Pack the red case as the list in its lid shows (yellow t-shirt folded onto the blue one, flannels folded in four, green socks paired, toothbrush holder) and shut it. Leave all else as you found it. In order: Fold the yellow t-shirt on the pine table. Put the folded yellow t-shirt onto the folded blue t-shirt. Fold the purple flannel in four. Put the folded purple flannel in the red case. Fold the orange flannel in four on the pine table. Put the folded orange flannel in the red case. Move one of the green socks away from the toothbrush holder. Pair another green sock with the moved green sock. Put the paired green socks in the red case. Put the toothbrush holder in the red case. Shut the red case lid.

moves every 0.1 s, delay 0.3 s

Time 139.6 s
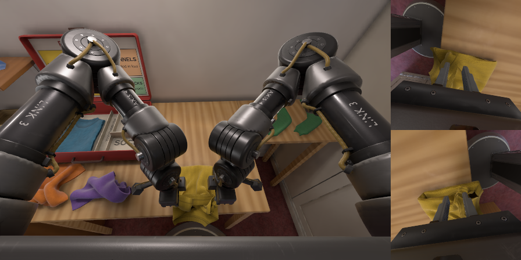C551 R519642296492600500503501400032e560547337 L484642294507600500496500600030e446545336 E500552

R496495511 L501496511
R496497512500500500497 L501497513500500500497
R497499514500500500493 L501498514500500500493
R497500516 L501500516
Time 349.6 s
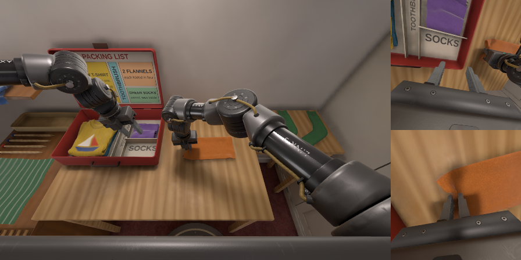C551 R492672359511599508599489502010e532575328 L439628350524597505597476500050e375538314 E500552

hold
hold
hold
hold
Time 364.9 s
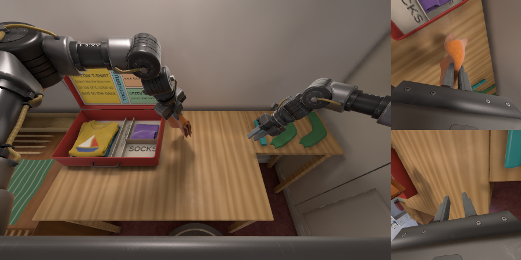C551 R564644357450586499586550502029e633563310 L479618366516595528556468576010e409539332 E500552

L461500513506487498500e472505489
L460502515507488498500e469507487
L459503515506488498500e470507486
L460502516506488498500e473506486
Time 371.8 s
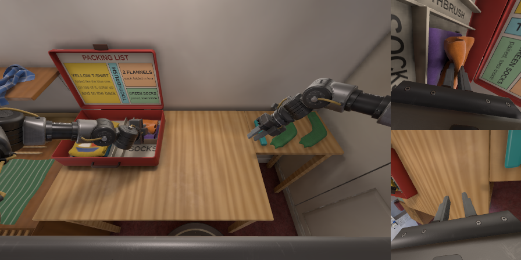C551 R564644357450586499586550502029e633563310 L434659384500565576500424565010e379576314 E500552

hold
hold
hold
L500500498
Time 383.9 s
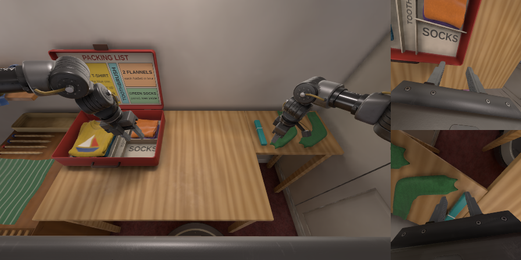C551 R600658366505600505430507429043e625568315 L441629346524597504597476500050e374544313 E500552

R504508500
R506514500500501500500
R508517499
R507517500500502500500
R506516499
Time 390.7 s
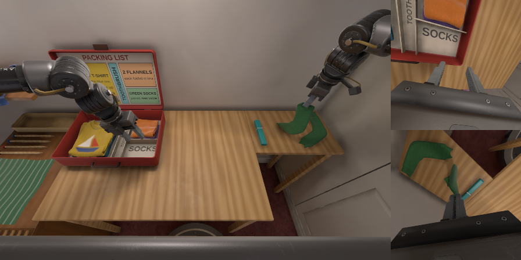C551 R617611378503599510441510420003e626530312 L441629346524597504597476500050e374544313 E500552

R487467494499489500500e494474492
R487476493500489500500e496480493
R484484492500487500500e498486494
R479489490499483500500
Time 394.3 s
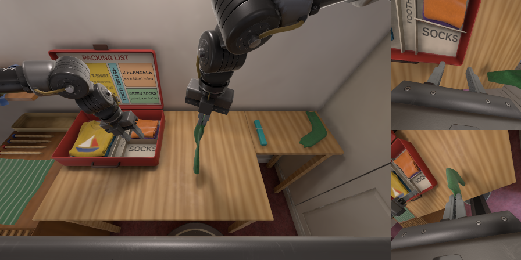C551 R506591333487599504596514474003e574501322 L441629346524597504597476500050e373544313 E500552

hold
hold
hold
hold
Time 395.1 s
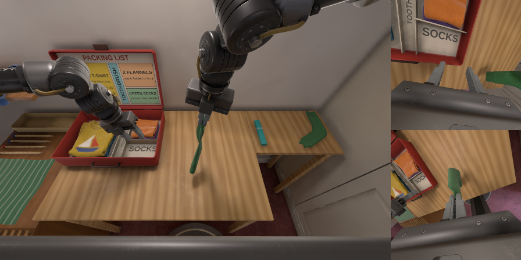C551 R506591333487599504596514474003e574501322 L441630346524597504597476500050e374544313 E500552

hold
hold
hold
hold
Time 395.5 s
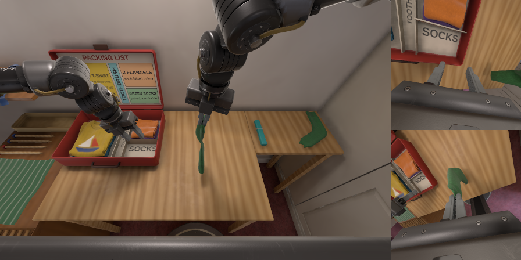C551 R506591333487599504596514474003e574501322 L441629346524597504597476500050e374544313 E500552

hold
hold
hold
hold
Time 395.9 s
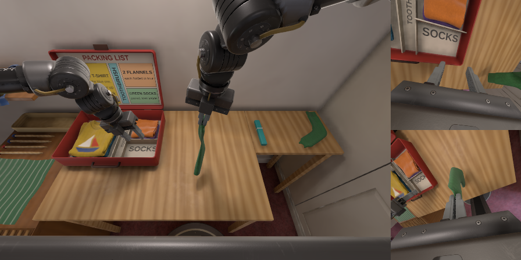C551 R506591333487599504596514474003e574501322 L441629346524597504597476500050e374544313 E500552

hold
hold
hold
hold
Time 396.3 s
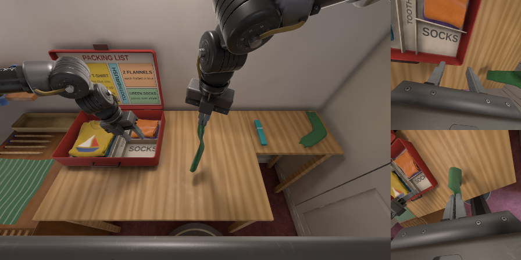C551 R506591333487599504596514474003e574501322 L441630346524597504597476500050e374544313 E500552

hold
hold
hold
hold
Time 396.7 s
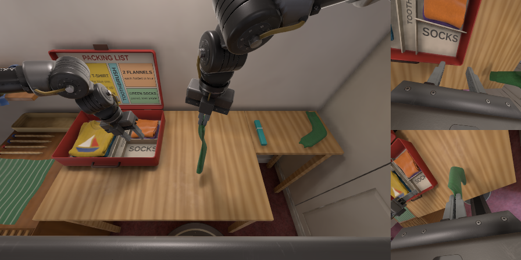C551 R506591333487599504596514474003e574501322 L441630346524597504597476500050e374544313 E500552

hold
hold
hold
hold
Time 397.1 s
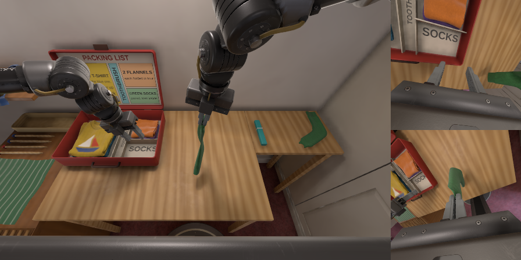C551 R506591333487599504596514474003e574501322 L441629346524597504597476500050e374544313 E500552

hold
hold
hold
hold
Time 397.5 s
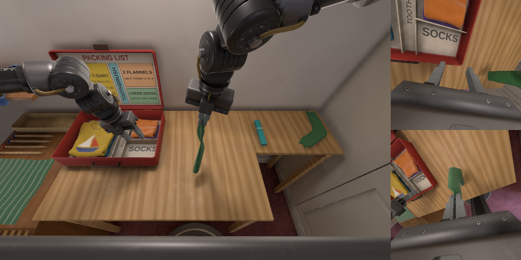C551 R506591333487599504596514474003e574501322 L441630346524597504597476500050e374544313 E500552

hold
hold
hold
hold
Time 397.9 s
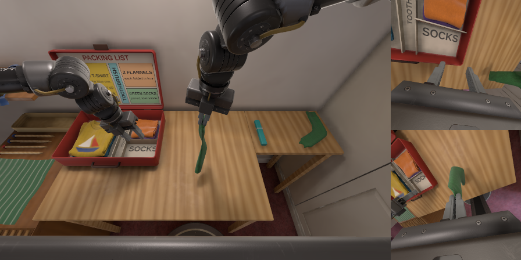C551 R506591333487599504596514474003e574501322 L441630346524597504597476500050e374544313 E500552

hold
hold
hold
hold
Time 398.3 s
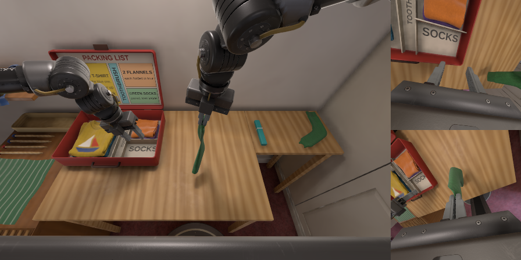C551 R506591333487599504596514474003e574501322 L441630346524597504597476500050e374544313 E500552

hold
hold
hold
hold
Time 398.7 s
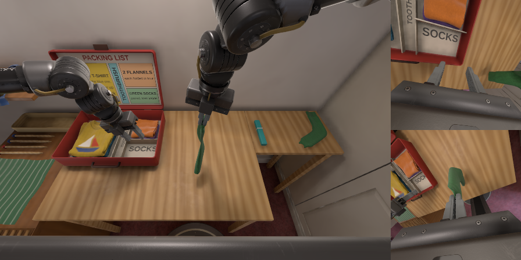C551 R506591333487599504596514474003e574501322 L441630346524597504597476500050e374544313 E500552

hold
hold
hold
hold
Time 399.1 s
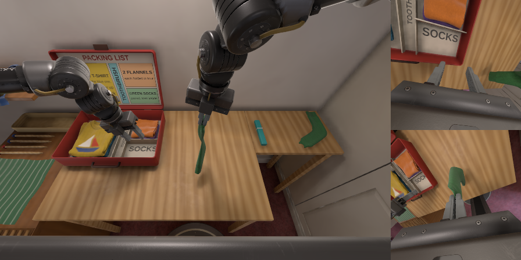C551 R506591333487599504596514474003e574501322 L441629346524597504597476500050e374544313 E500552

hold
R490503506
R480507511500500501500
R476509513
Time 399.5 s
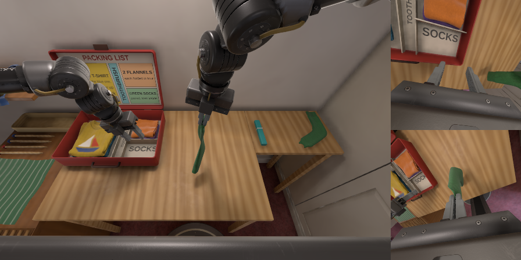C551 R506591333487599504596514474003e574501322 L441630346524597504597476500050e374544313 E500552

R478510513500500501500
R482510511
R486510509501500502500
R488510506
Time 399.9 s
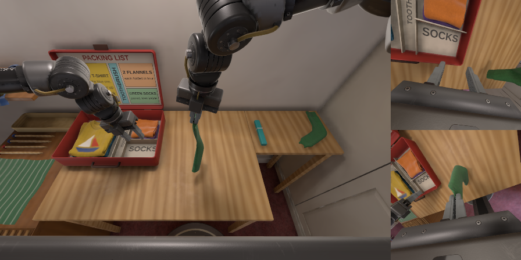C551 R498595338486599503596515474003e566505325 L441630346524597504597476500050e374544313 E500552

R490510506501500502500
R493511504
R496512502500500501500
R500512501500500501500
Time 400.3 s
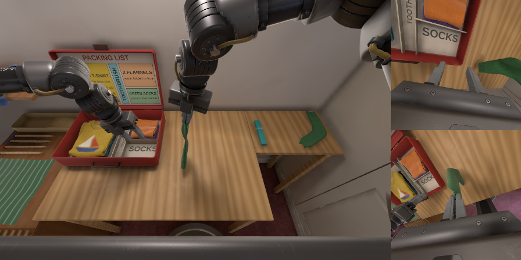C551 R492599341484599504595517475003e561509327 L441629346524597504597476500050e374544313 E500552

R502512500500500502500
R504513498e505506503
R506512498501500502500
R508510497501500502500
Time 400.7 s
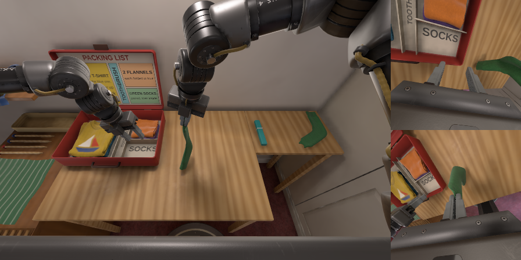C551 R491604342482598504595518475003e561513329 L441630346524597504597476500050e374544313 E500552

R511508497501500503500
R515507496501500503500
R518507495501500503500
R520507495501500503500
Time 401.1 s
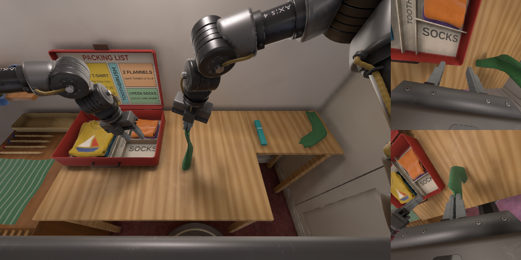C551 R495608341479598505594522475003e566515330 L441629346524597504597476500050e374544313 E500552

R519507495501500503500
R519509495500500503500
R519512494500500504500
R519514495501500504500
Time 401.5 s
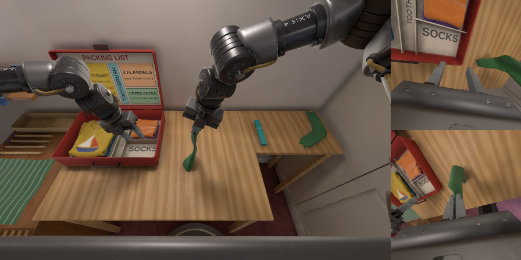C551 R502611339475597507593526475003e576518330 L441629346524597504597476500050e374544313 E500552

R519516495501500504500
R518516495501500504500
R519518494501500504500e526517498
R519518494501500504500e526518497
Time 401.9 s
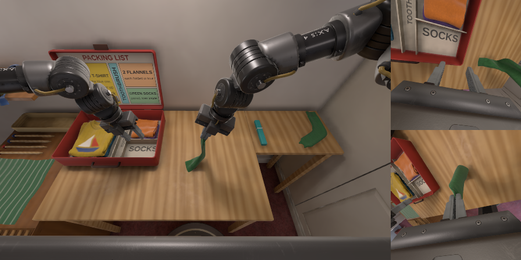C551 R510617337470595508592531475003e587524331 L441629346524597504597476500050e374544313 E500552

R519519494501500504500e527520496
R519520495502500505500e529522494
R520522495502500505500
R521523494501500505500
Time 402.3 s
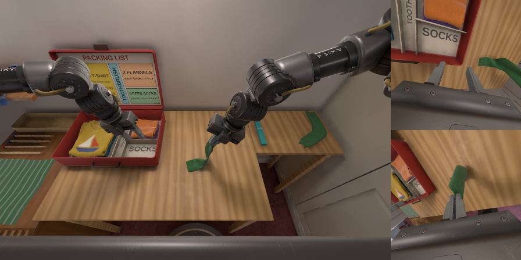C551 R518625334464593509590537476003e598532330 L441630346524597504597476500050e374544313 E500552

R520524494501500505500
R520524495501500504500
R520525495501500504500
R519525495502500505500
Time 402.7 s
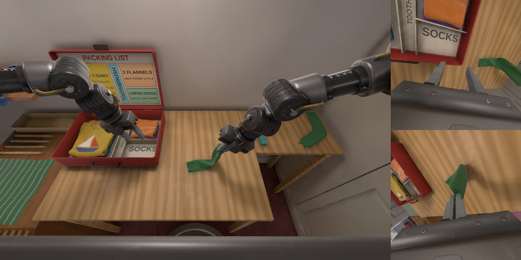C551 R526634332457590511587544477003e611543326 L441630346524597504597476500050e374544313 E500552

R518524495502500505500
R517523495501500505500
R515522495501501504500
R514522496501501504500e518518483
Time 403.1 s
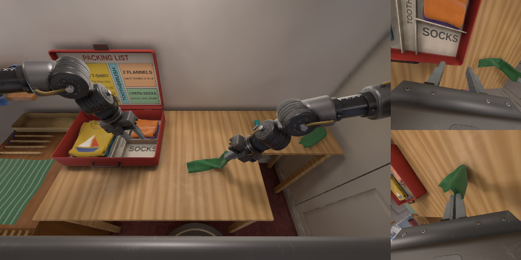C551 R534645330452587513584550478003e623555318 L441630346524597504597476500050e374544313 E500552

R514522496501500504500
R514521496501500504500
R513520496501500504500
R512518496502500504500
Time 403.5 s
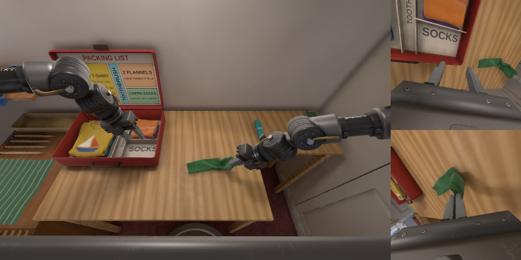C551 R540654328447584514581555478003e631564311 L441630346524597504597476500050e374544313 E500552

R512517497502500504500
R511516496501500504500
R511515497501500503500
R510513497501500503500
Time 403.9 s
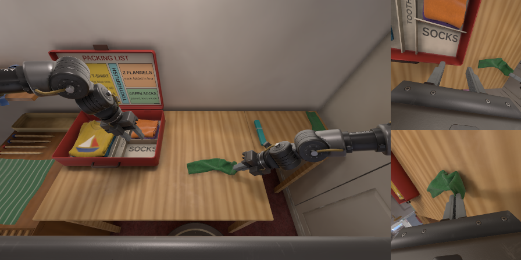C551 R545662327442580515578560479003e636570304 L441630346524597504597476500050e374544313 E500552

R511512497
R510511497500500502500
R509510498501500503500
R506506498
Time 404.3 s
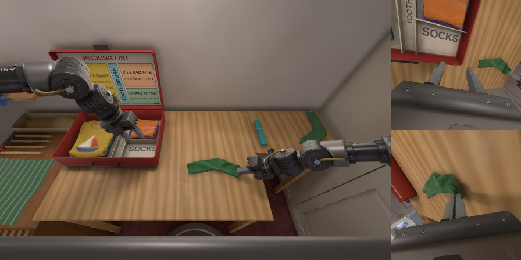C551 R550668325439578516575563480003e639574299 L441630346524597504597476500050e374544313 E500552

hold
hold
hold
hold
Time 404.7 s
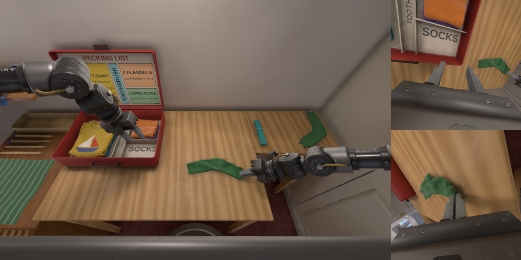C551 R552671325437576517573565480003e640576297 L441630346524597504597476500050e373544313 E500552

R502499497500504500500
R504499495500507500500
R505499493500508499500
R505498494500508499500
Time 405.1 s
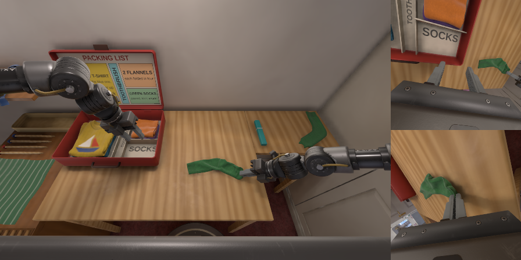C551 R553671325438576518573565479003e641576296 L441630346524597504597476500050e374544313 E500552

R504499494500508500500
R503500493500508500500
R504500493500508500500
R503500493500507500500
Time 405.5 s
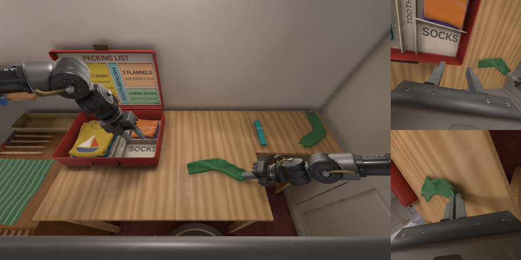C551 R555670322441577525571564470003e644577292 L441630346524597504597476500050e374544313 E500552

R503501494500507500500
R502501494500507500500
R502502493500507500500
R501502494500507500500
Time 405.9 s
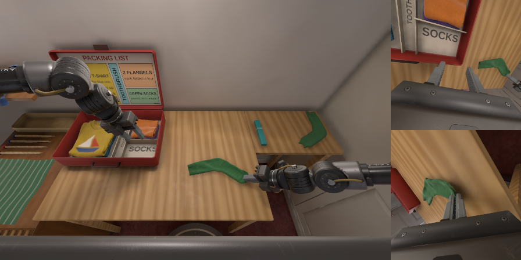C551 R556670319444577531567564463003e645579288 L441630346524597504597476500050e374544314 E500552

R501502496
R500501499500502500500
R500500500
hold
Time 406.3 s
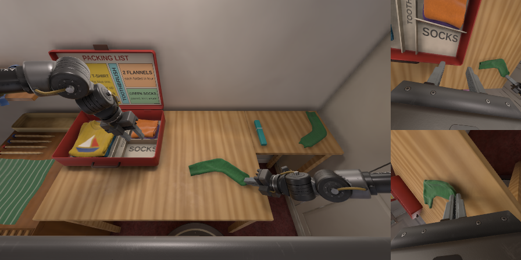C551 R557671317447577536564564457003e646581285 L441630346524597504597476500050e374544314 E500552

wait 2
R499499500500500500506
R499498501
R498498501500500500514
R498498501
